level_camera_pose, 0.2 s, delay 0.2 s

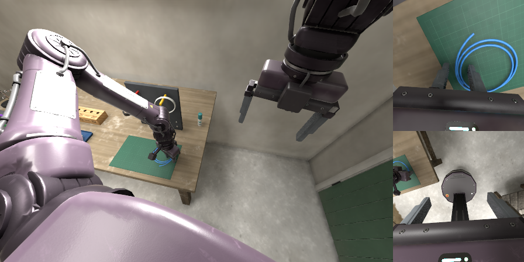R 159 225 201, 0 100 0, 90 0 -43, 110. L -132 646 351, 0 100 0, -79 0 62, 36. Base. Camera 1482, 0 77 63, 100 0 0
R540556300500600500590500457110 L467661338500600500421500562036 B500500500

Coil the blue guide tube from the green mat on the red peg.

L467661338500600500421500562002
